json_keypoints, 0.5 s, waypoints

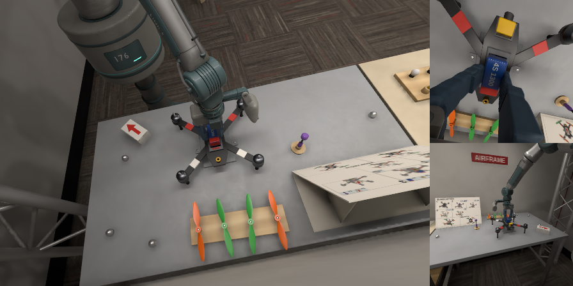R 644 168 103, 0 1 -100, 29 96 1, 33. Base. Camera 968 73 684, -45 10 -89, 45 89 -12
{"arm": {"points": [644.2, 166.4, 223.2, 636.2, 142.5, 102.9, 651.7, 193.1, 103.5]}, "base": [0.0, 0.0, 0.000]}

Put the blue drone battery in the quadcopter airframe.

{"arm": {"points": [645.3, 164.9, 211.0, 641.4, 157.5, 90.9, 647.4, 177.0, 91.2]}, "base": [0.0, -0.2, 0.000]}
